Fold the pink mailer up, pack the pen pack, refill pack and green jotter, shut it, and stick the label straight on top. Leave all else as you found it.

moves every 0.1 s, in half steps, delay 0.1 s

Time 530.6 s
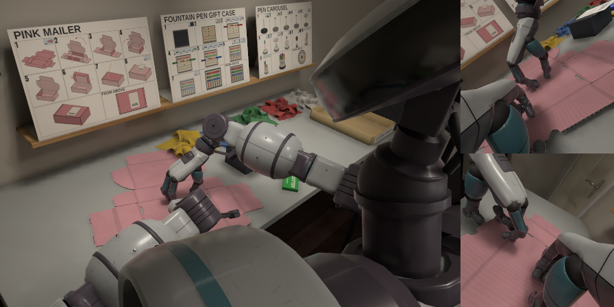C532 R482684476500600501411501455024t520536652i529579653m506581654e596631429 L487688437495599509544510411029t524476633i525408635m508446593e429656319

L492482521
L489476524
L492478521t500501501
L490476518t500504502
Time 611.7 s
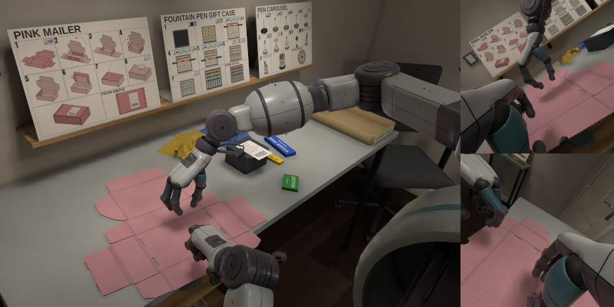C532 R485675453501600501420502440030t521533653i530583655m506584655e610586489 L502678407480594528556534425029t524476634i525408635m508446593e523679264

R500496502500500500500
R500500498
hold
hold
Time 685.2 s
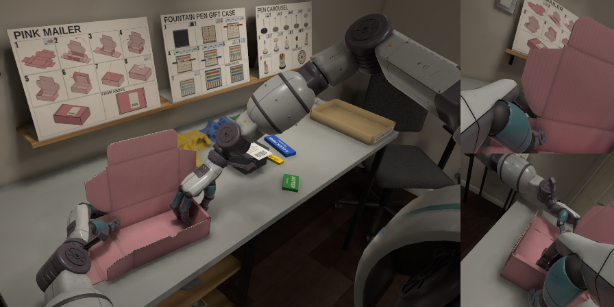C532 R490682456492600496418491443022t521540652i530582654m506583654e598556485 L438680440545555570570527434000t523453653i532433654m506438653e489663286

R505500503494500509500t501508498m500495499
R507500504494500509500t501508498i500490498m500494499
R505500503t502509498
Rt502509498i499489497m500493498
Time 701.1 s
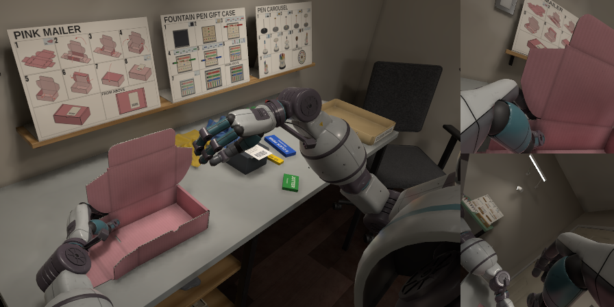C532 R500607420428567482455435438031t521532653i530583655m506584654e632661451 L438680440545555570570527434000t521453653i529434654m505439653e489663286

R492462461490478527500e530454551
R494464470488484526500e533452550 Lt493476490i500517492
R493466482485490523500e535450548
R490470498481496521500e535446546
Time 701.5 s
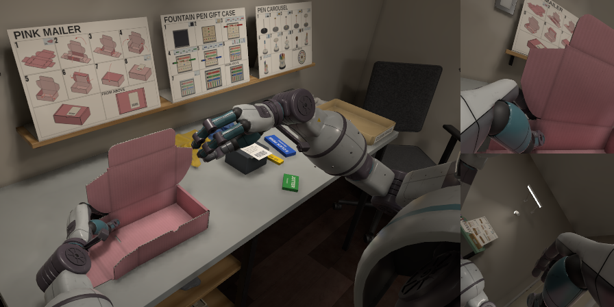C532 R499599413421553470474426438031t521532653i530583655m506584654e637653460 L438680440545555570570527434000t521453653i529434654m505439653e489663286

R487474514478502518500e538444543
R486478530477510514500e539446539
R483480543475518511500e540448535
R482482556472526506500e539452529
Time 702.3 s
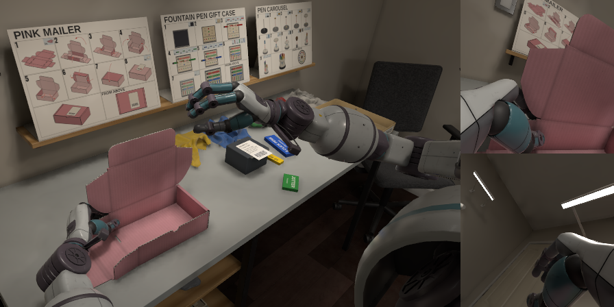C532 R492589433407532481472406481031t521532653i530583655m506584654e655629476 L438680440545555570570527434000t521453653i529434654m505439653e489663286

R494506560469538490500e517486506
R495516554468538485500e511490504
R497524546471536484500e504494503
R494532538473534480500e493494505
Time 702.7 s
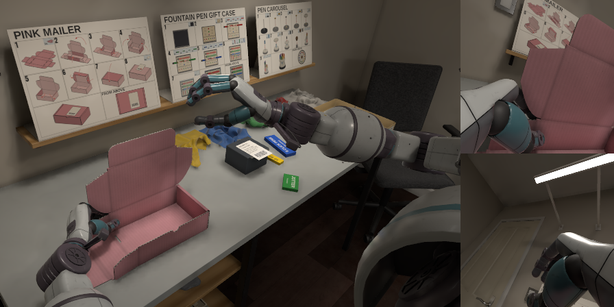C532 R491591444407537495462408508031t521532653i530583655m506584654e657626477 L438680440545555570570527434000t521453653i529434654m505439653e489663286

R494540529474530476500e485494505
R492546519477528475500
R492550511481526474500
R494552501484522470500
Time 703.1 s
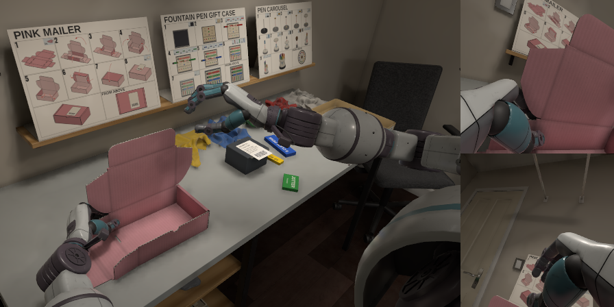C532 R490601450415553506452419534031t521532653i530583655m506584654e655625478 L438680440545555570570527434000t521453653i529434654m505439653e489663286

R495550495486520469500
R498552491488518469500e455486511
R501550486490516469500e454482513
R507548485492514468500e455482511
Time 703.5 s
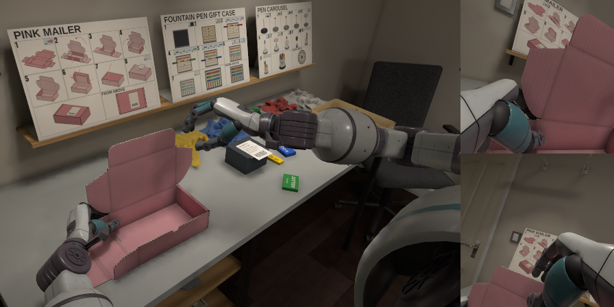C532 R490613449430571510442435549031t521532653i530583655m506584654e646624480 L438680440545555570570527434000t521453653i529434654m505439653e489663286

R512546482494512468500e458486508
R514544482496510469500e458486508
R516540483496510469500e460484508
R518536483498508471500e462484506
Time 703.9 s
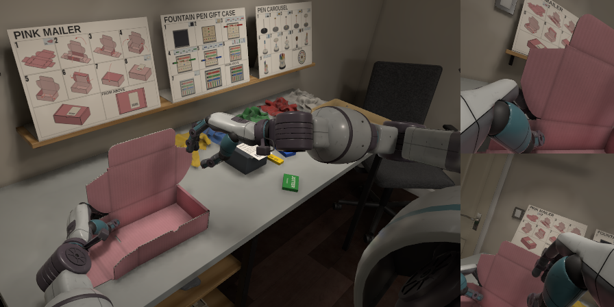C532 R495625445451587512433454558031t521532653i530583655m506584654e636620482 L438680440545555570570527434000t521453653i529434654m505439653e489663286

R522530484499506473500e468484506
R521528486501506474500e471488504
R521524488501506478500e471488502
R519518490500504480500e475488503
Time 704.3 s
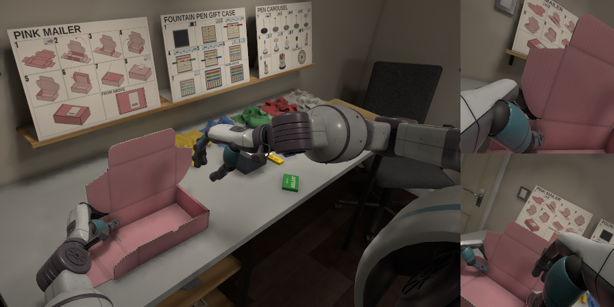C532 R500631442468594514428466561031t521532653i530583655m506584654e630617483 L438680440545555570570527434000t521453653i529434654m505439653e489663286

R518518492502504482500e479490502
R514512493501502486500
R511510494500502488500
R509508496502502490500
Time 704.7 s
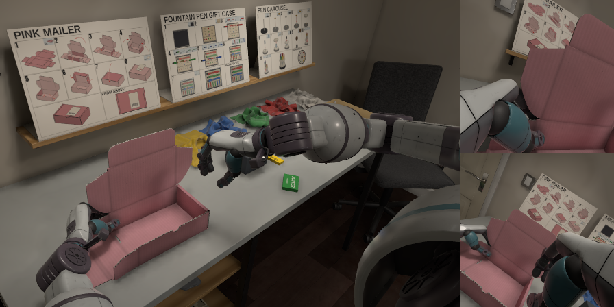C532 R504635440479597515426474562031t521532653i530583655m506584654e627616483 L438680440545555570570527434000t521453653i529434654m505439653e489663286

R504504499501500494500
R500502500
hold
hold
R494508501498502498500
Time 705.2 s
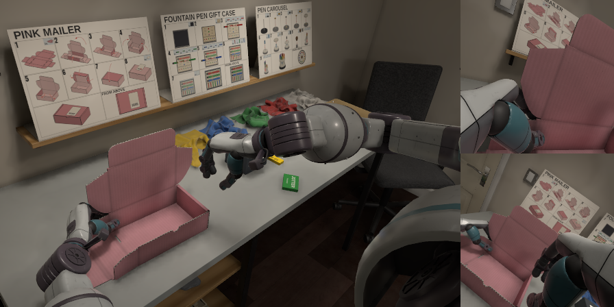C532 R505635439481597516426475562031t521532653i530583655m506584654e626616483 L438680440545555570570527434000t521453653i529434654m505439653e489663286

R464538497492508490500
R432572492483514482500e419530475
R418590489480516479500e409534467
R425588488484516480500e418534463 Li500516493m503516489
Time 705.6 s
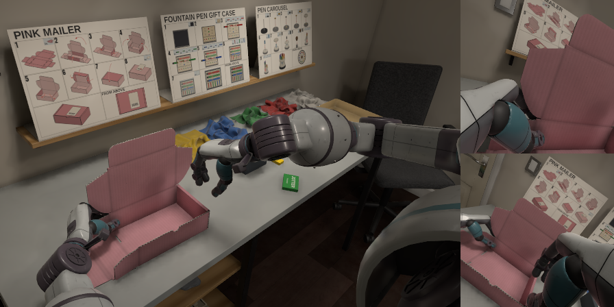C532 R496646438491599508429488569031t521532653i530583655m506584654e612621478 L438680440545555570570527434000t521453653i529434654m505439653e489663286

R448586487490510488500e446536466
R468580489495504495500e477534475
R487572495e499532484
R494562499e511526488
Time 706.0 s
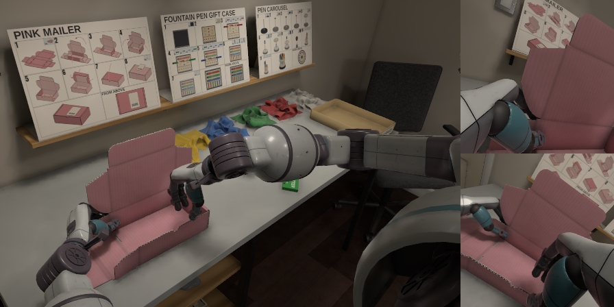C532 R487662435500600501433499574031t521532653i530583655m506584654e604627473 L438680440545555570570527434000t521453653i531434654m505439652e489663286

R500560502e514524491
R500554502e514520491
R500536502e509514494
Re504504499
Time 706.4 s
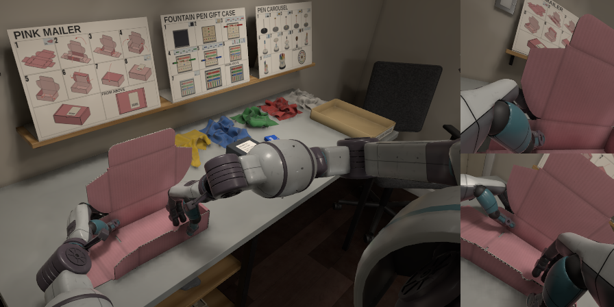C532 R486675435500600501432499574031t521532653i530583655m506584654e606633471 L438680440545555570570527434000t521453653i531434654m505439652e489663286

R500502500
hold
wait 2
Rt500501500i500497500m500497500
Rt500503500i500495500m500495500
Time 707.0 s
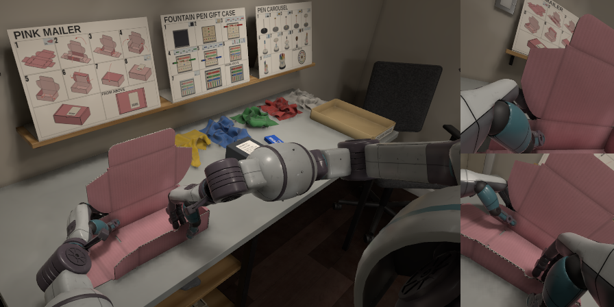C532 R486676435499600501432499574030t521532653i530583654m506584654e607633471 L438680440545555570570527434000t521453653i531434654m505439652e489663286

hold
Rt500503500i500495500m500495500
Rt500503500i500495500m500495500
Rt500503500i500495500m500495500
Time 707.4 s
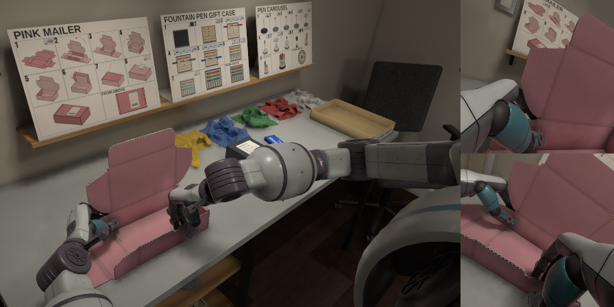C532 R486676435499600501432499574021t521536653i530577655m506577654e607633471 L438680440545555570570527434000t521453653i531434654m505439652e489663286

Rt500503500i500495500m500495500
Rt500503500i500495500m500495500
Rt500504500i500495500m500495500
Rt500504500i500495500m500495500
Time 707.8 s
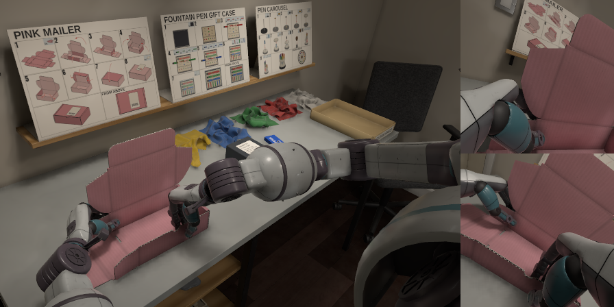C532 R486676435499600501432499574013t522539653i530571655m506572655e607633471 L438680440545555570570527434000t521453653i531434654m505439652e489663286

Rt500504500i500494500m500495500
Rt500504500m500496500
Rt500504501i500499500m500499500
Rt500504500
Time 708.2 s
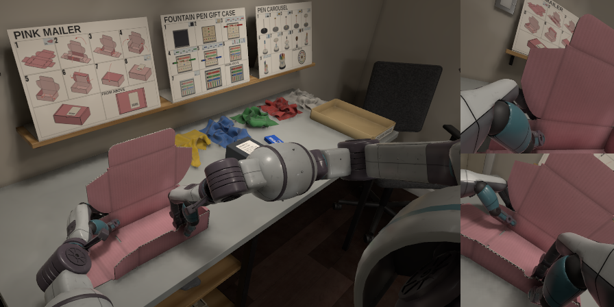C532 R486676435499600501433499574003t522543653i530566655m506566655e607633471 L438680440545555570570527434000t521453653i531434654m505439652e489663286

Rt500501500i499497499m500498499
Rt501511496i499489496m500494497
Rt502521492i499482493m501490496
Rt503530487i499477490m501488494
Rm501490495
R500502500m501489494 L500506500498500500500t496487496i499508497m502509495
